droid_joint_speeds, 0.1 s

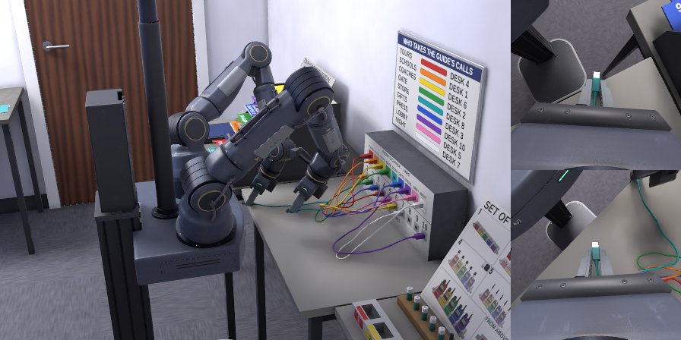R joints -5 46 14 108 -5 48 -114, 343 -14 108, -38 32 -87, 65 76 -1, 14. L joints 21 53 21 124 -63 61 -150, 257 236 18, -43 26 -86, 51 86 0, 14. Torso joints 531. Base. Camera -91 -1559 938, 18 90 -40, 98 -21 -3

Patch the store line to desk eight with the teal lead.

[0.00, -0.28, -0.02, 0.35, 0.07, -0.25, 0.18, 1.00, -0.02, -0.17, 0.13, 0.02, 0.24, 0.10, -0.05, 1.00, 0.002, 0.000, 0.000, 0.00]
